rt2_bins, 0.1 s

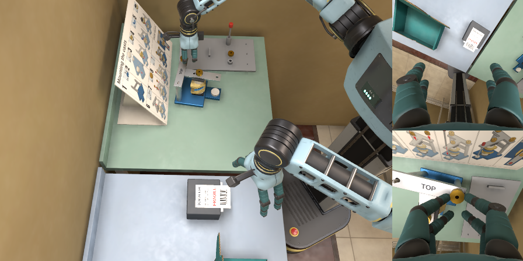R 412 -572 144, 0 0 -100, -35 -94 0, 23, tips 18 -20 131, 19 19 131, -19 15 130, -19 -15 130. L 519 32 386, 0 0 -100, 0 -100 0, 112, tips 19 66 131, 19 -66 131, -19 -66 131, -19 66 131. Camera 774 197 1139, -22 -42 -88, -90 43 2

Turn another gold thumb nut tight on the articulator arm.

0 130 130 128 128 128 86 240 128 129 127 128 127 127 128 126 127 128 130 127 128 128 128 128 128 128 0 128 128 128 128 128 128 128 128 128 128 128 128
